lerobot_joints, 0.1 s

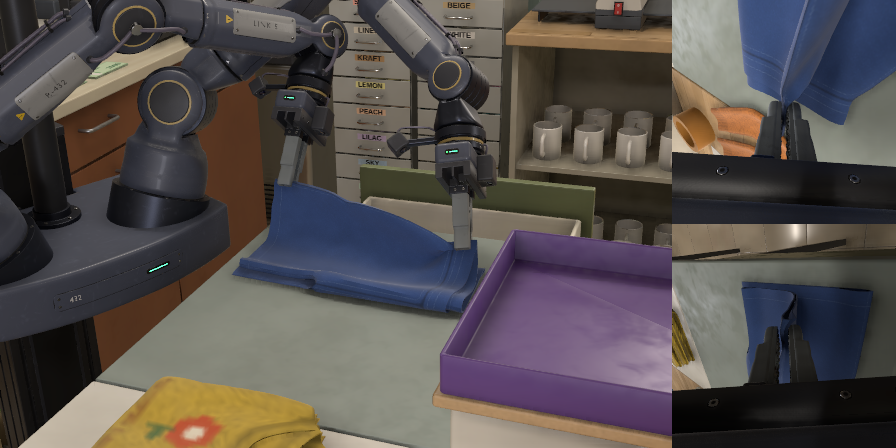R joints -66 75 11 52 -40 105 54, 307 221 251, 26 -56 -79, -33 71 -62, 8. L joints 41 38 35 86 -8 37 13, 595 278 220, 44 -46 -77, -33 72 -61, 4. Torso joints 466. Base. Camera 1351 -613 760, -69 61 -40, 68 74 -4
{"right_j1.pos": -66.4, "right_j2.pos": 74.9, "right_j3.pos": 11.2, "right_j4.pos": 51.8, "right_j5.pos": -40.0, "right_j6.pos": 105.2, "right_j7.pos": 54.5, "right_grip.pos": 7, "left_j1.pos": 41.5, "left_j2.pos": 38.4, "left_j3.pos": 35.5, "left_j4.pos": 86.5, "left_j5.pos": -7.8, "left_j6.pos": 37.5, "left_j7.pos": 12.8, "left_grip.pos": 4, "t1.pos": 466.4, "forward.pos": 0.0, "left.pos": 0.0, "turn_left.pos": 0.0}

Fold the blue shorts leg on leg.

{"right_j1.pos": -68.1, "right_j2.pos": 79.9, "right_j3.pos": 10.3, "right_j4.pos": 47.7, "right_j5.pos": -40.9, "right_j6.pos": 107.0, "right_j7.pos": 54.7, "right_grip.pos": 4, "left_j1.pos": 47.2, "left_j2.pos": 41.3, "left_j3.pos": 40.4, "left_j4.pos": 86.8, "left_j5.pos": -7.1, "left_j6.pos": 36.6, "left_j7.pos": 9.5, "left_grip.pos": 0, "t1.pos": 466.8, "forward.pos": 0.0, "left.pos": 0.0, "turn_left.pos": 0.0}
